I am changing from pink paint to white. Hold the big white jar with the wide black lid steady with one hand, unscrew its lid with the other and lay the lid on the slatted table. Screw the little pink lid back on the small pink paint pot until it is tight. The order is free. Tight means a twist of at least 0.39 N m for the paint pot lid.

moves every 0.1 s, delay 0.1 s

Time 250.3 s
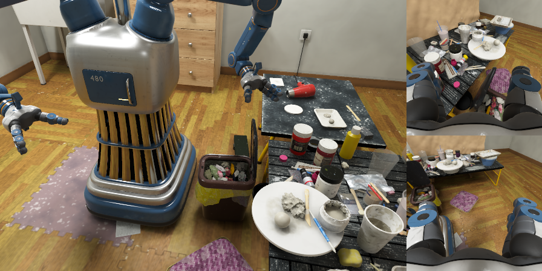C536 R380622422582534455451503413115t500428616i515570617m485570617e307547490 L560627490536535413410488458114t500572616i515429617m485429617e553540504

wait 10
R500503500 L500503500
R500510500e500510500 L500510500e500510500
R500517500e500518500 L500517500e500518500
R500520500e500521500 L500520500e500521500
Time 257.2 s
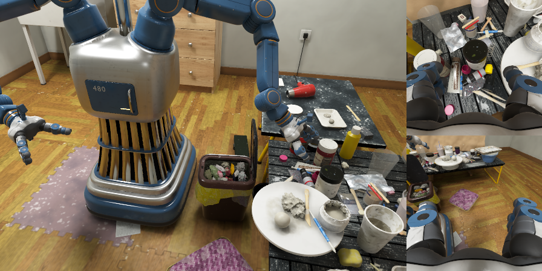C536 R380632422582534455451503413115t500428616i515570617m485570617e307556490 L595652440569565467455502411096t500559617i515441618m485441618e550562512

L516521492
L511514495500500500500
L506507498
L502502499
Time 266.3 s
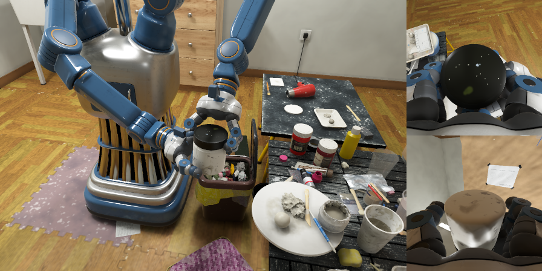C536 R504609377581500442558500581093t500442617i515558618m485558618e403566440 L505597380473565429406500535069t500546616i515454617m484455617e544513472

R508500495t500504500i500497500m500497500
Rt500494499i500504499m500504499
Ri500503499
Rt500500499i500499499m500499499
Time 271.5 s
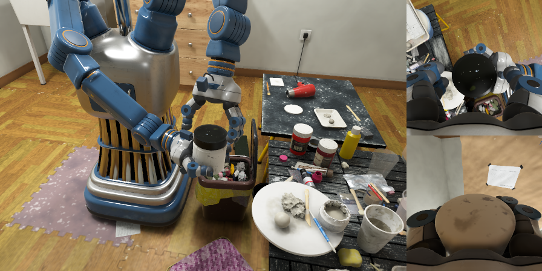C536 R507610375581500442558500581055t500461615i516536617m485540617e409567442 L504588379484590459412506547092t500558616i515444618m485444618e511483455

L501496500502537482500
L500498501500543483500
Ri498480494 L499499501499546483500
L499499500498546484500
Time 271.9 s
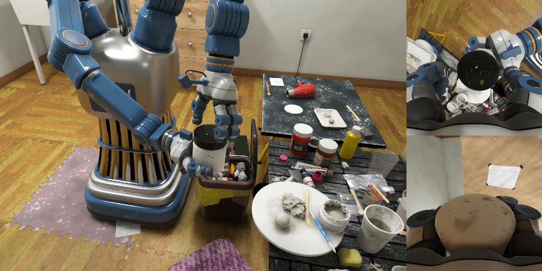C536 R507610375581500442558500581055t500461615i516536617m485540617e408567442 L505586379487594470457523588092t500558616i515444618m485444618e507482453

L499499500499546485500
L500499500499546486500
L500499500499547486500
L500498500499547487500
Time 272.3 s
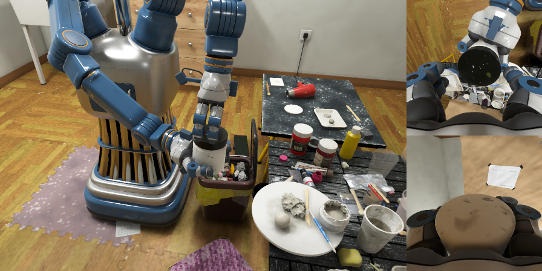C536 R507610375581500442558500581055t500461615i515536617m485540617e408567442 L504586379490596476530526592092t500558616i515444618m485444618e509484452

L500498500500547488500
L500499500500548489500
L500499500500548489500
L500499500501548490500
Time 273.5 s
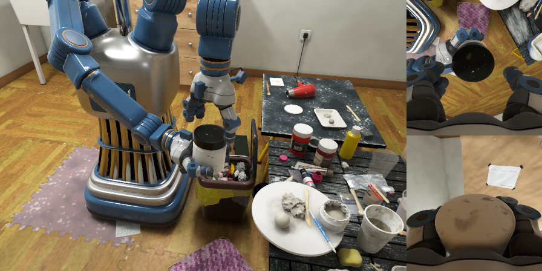C536 R507610375581500442558500581055t500461615i515536617m485540617e408567442 L505584379497600495557497418092t500558616i515444618m485444618e517493449

L500499500502523499500
L500499500501514499500e504505500
hold
hold
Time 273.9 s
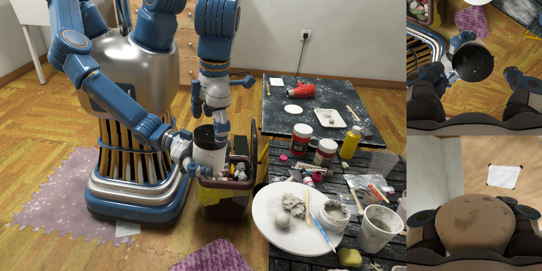C536 R507610375581500442558500581055t500461615i515536617m485540617e408567442 L505584378498600498528498404092t500558616i515444618m485444618e519496448

L500499501500500500500
hold
hold
hold
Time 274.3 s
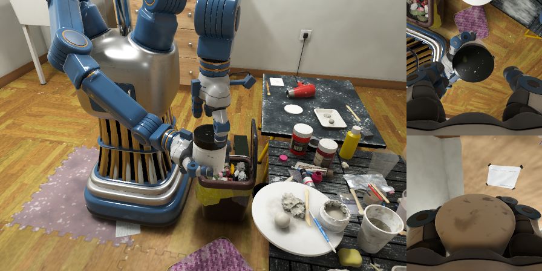C536 R507610375581500442558500581055t500461615i515536617m485540617e408567442 L505584379498600498528498404092t500558616i515444618m485444618e519496448

hold
hold
hold
hold
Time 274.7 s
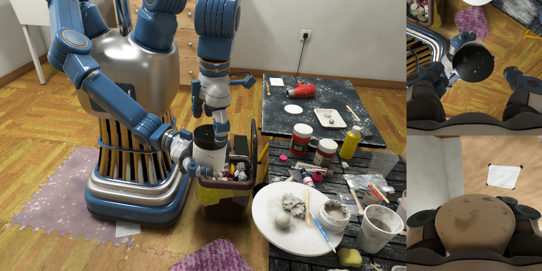C536 R507610375581500442558500581055t500461615i515536617m485540617e408567442 L505584379498600498528498404092t500558616i515444618m485444618e519496448

hold
hold
hold
hold
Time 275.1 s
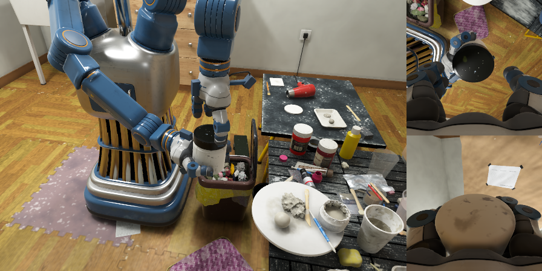C536 R507610375581500442558500581055t500461615i515536617m485540617e408567442 L505584379498600498528498404092t500558616i515444618m485444618e519496448

hold
hold
hold
hold
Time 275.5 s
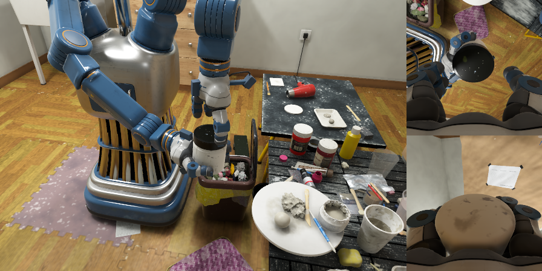C536 R507610375581500442558500581055t500461615i515536617m485540617e408567442 L505584379498600498528498404092t500558616i515444618m485444618e519496448

L500501500t500499500i500499500
L500503500t500496501i500501500m500502500
Ri499479493 L500505501t500499500m500501500
L500507501499500501500t500497500m500501500
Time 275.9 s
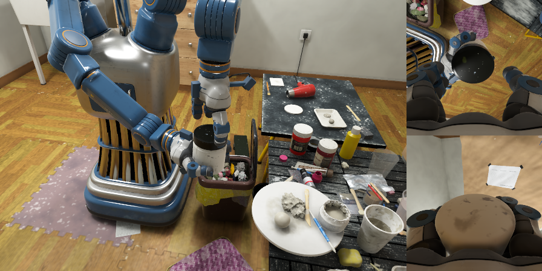C536 R507610375581500442558500581055t500461615i515536617m485540617e408567442 L505585378498600498528498404090t500557616i515444618m485444618e519497448

L501509501t500501500
L501510501
L500508500500500501500
L500506500
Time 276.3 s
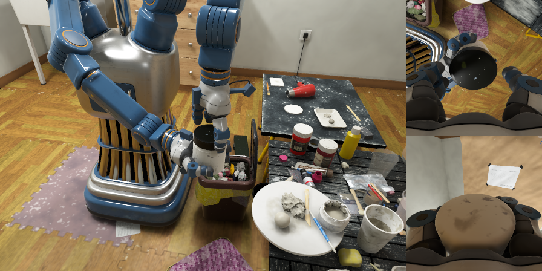C536 R507610375581500442558500581055t500461615i515536617m485540617e408567442 L505589379496600497528498404089t500557616i515445618m485444618e520498448

L500504500
L500502501
L500501501
hold
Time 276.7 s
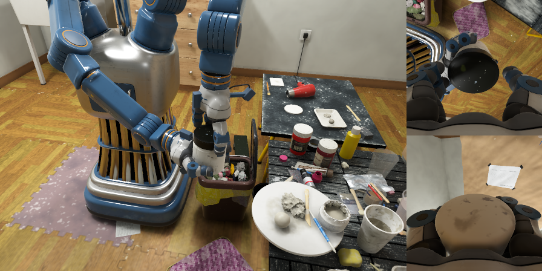C536 R507610375581500442558500581055t500461615i515536617m485540617e408567442 L505591379496600497528498404090t500557616i515445618m485444618e521500447

hold
Lt500498500i500502500m500502500
Lt500496500i500504500m500504500
hold
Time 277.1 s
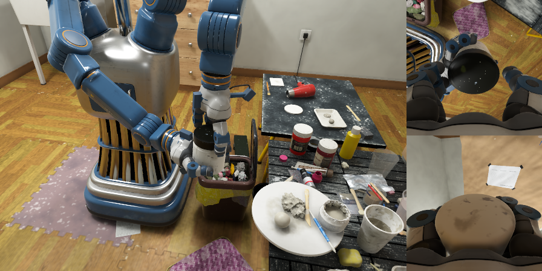C536 R507610375581500442558500581055t500461615i515536617m485540617e408567442 L505591379496600497528498404088t500556616i515445618m485445618e521500447

Lt500496500i500504500m500504500
Lt500496500i500504500m500504500
Lt500496500i500504500m500504500
Lt500496500i500504500m500504500
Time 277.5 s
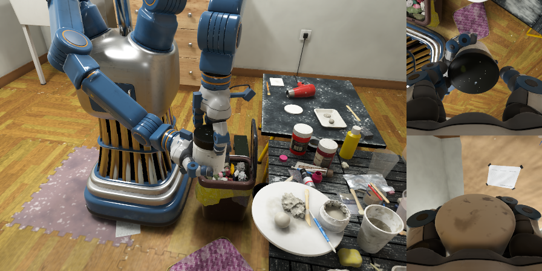C536 R507610375581500442558500581055t500461615i515536617m485540617e408567442 L505591379496600497528498404079t500552616i515450618m485450618e521500447

Lt500496500i500504500m500505500
Lt500501500i500504500
Lt500497500i500502500m500502500
Lt500487498i500510499m500509499
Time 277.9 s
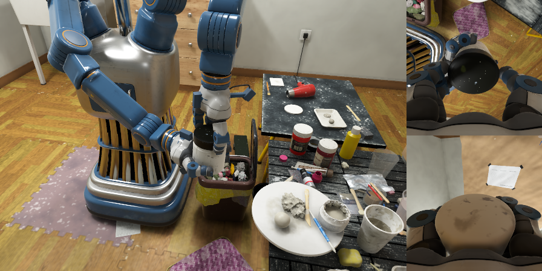C536 R507610375581500442558500581055t500461615i515536617m485540617e408567442 L505591379496600497528498404075t500550616i515452618m485453618e521500447

L500499500t500477496i500517498m500516498
L500499500500498500500t500475495i500519497m500519497
L500499500500487501500t500475494i500521496m500521496
L500499500500476501500t500475494i499522496m500522496
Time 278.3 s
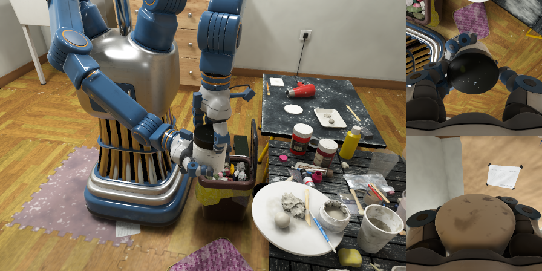C536 R508610376581500442558500581055t500461615i515536617m485540617e408567442 L505591379496600497531499405071t500547616i516453618m486453617e521500447

L500498501501470501500i496521496m497522496
L501498501501467501500i492519497m493523496
L501499500501467501500
L501499500502467501500
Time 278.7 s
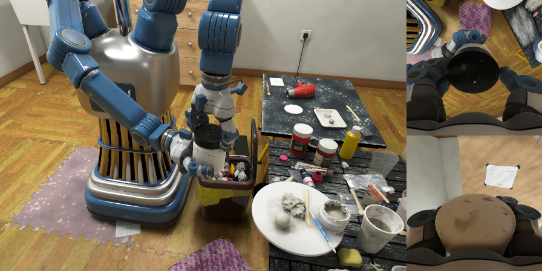C536 R508609376583500444556500583054t500461615i515536617m485540617e408567441 L505591379495600496567501426071t500547616i520455617m490453617e519498447

L501499500502467500500
L500499501501468500500i497521496
L500499500501469501500
L500499500501472501500m500521496
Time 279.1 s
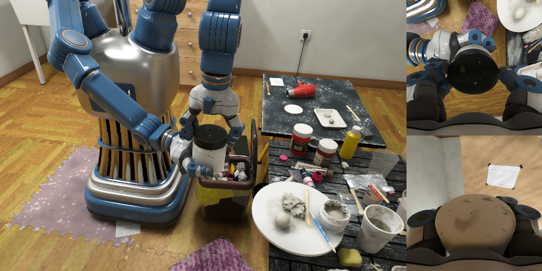C536 R507610375582500442558499582054t500461615i515536617m485540617e408567442 L505591379495600497594503466071t500547616i515453618m484454617e516496446

L500499500500482500500
hold
hold
hold
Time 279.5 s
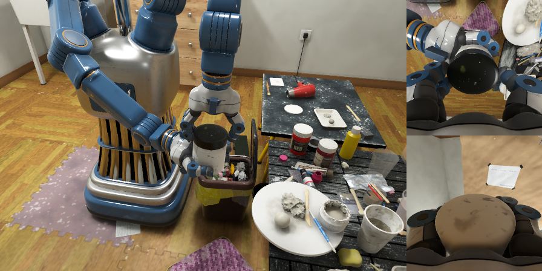C536 R507610375581500442558499581054t500461615i515536617m485540617e408567442 L505591379495600497599504486071t500547616i515453618m484454617e514495445

hold
hold
hold
hold
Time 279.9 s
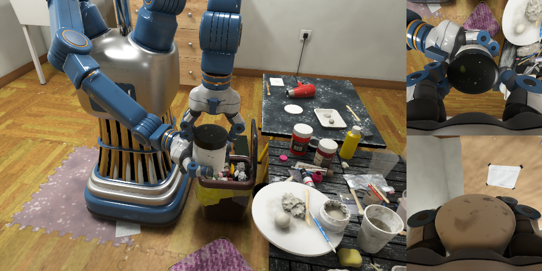C536 R507610375581500442558499581054t500461615i515536617m485540617e408567442 L505591379495600497599504486071t500547616i515453618m484454617e514495445

hold
L500499500501479500500
L499499500502458501500
L499499500502450501500
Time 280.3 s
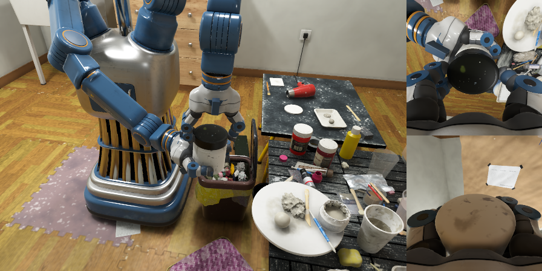C536 R507610375581500442558499581054t500461615i515536617m485540617e408567442 L505591379496600497600505508071t500547616i515453618m484454617e514495445

R500499501499500501500 L500498500502449501500
L500498500502450501500e493495498
L500499500502450501500
L500499500502449501500
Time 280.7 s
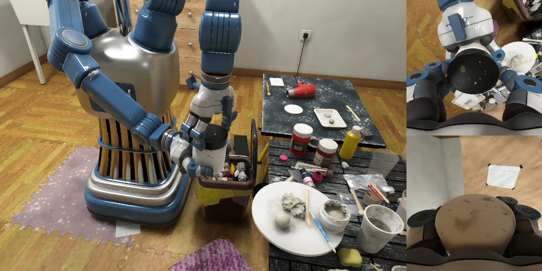C536 R507610375582500442558499582054t500461615i515536617m485540617e408567442 L505591379495600497567505574071t500547616i515454617m485454617e510492444

L499499500502449501500
L499498500502450501500
L500499500502450501500
L500499499502449501500
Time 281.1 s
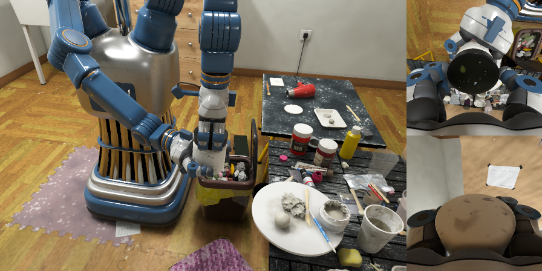C536 R507610375582500442558499582054t500461615i515536617m485540617e409567442 L505591379496600497497503600071t500547616i515454617m484454617e505490443

L500499499502449501500
L500498500502450501500
L500498500502450501500
L500499499502449502500i498521496m501521496
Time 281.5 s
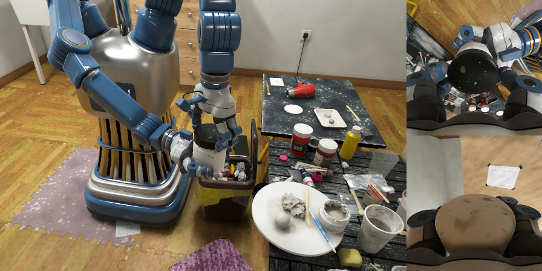C536 R508610375582500442558500582054t500461615i515536617m485540617e409567442 L505591379496600497429499570071t500547616i515454617m484454617e500489441

L500499499502449502500
L501499500502450501500
L500498500502450501500
L500498500502450501500e490500497
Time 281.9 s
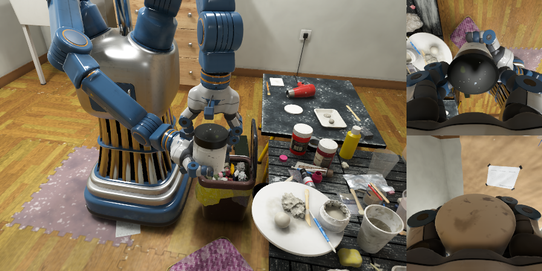C536 R508610375582500442558500582054t500461615i515536617m485540617e409567442 L505591379495600497400495501071t500547616i514454617m484454617e494488439

L500499500502450501500
L501499500502450501500
L500498500502454502500
L500497500501472501500
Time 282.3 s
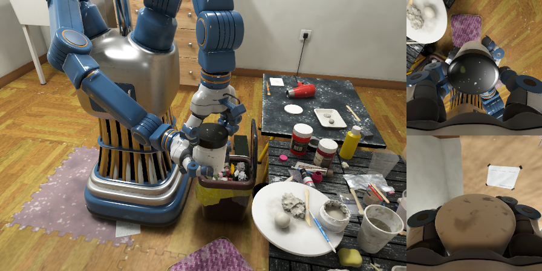C536 R507610375582500442558500582054t500461615i515536617m485540617e408567441 L505590379496600497427495432071t500547616i514453617m484454617e489488438

R500499500 L500497500501490500500
L500497501
L500496501
hold
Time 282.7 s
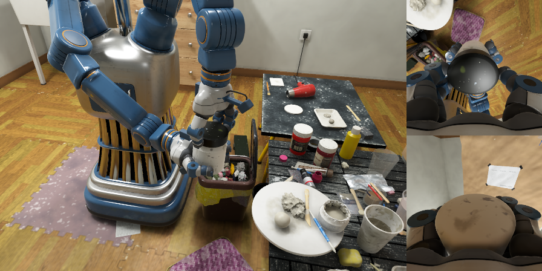C536 R507610375581500442558500581054t500461615i515536617m485540617e408567442 L505589378496600497439495421071t500547616i514453617m484454617e487487437

hold
Lm503521496
hold
hold
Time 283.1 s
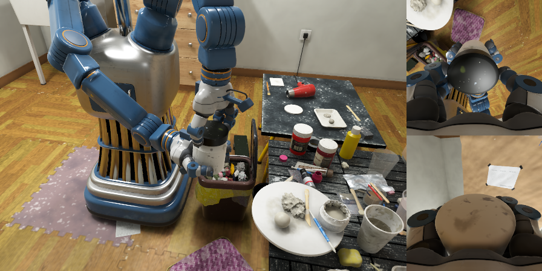C536 R507610375581500442558500581054t500461615i515536617m485540617e408567442 L505589378496600498439495421071t500547616i514453617m484454617e487487438

L500495501
L501489501
L501482501
L503477502500503500500
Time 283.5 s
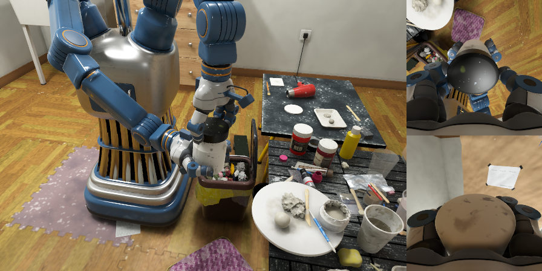C536 R507610375581500442558500581054t500461615i515536617m485540617e408567442 L505586379496600498439495421071t500547616i515453617m484454617e487486439

L512482510500513499500
L523491517499524499500
L531500524499533499500
L535505528500539498500
